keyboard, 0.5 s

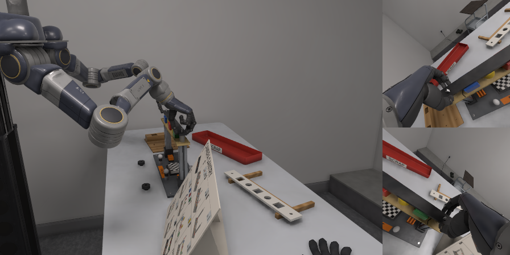R -42 336 1079, 0 100 0, 97 0 26, 25, tips 15 26 124, 24 66 125, 7 66 125, -9 40 62, -20 40 55. L -128 335 1417, 0 100 0, -97 0 -25, 25, tips 15 -26 124, 24 -66 126, 6 -66 125, -10 -40 61, -21 -40 55. Base. Camera 1340, -1 29 96, 100 2 0

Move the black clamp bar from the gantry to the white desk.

R> a2 r46 x15 ring 0 1 -4 little -1 0 -1 L> a2 r46 s1 x15 ring 0 -1 -3 little 0 0 -2
